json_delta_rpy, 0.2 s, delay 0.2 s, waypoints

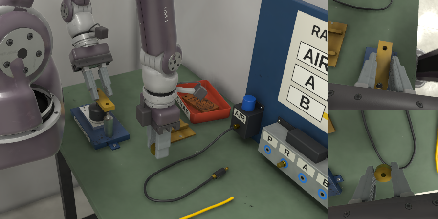R 347 -63 872, 0 1 -100, 2 -100 -1, 30. L 290 154 901, 5 -64 -77, -100 -8 0, 26. Base. Camera 44 -676 1424, 38 74 -55, 90 -44 3

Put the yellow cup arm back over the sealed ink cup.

{"right": {"position": {"x": 0.0, "y": 0.1, "z": 0.2}, "grip": 0.00}, "left": {"position": {"x": -0.7, "y": -5.2, "z": -17.2}, "rotation": {"roll": 0.0, "pitch": -0.1, "yaw": 0.2}, "grip": 0.00}, "base": {"forward": 0.1, "left": 0.2, "turn_left": 0.0}}
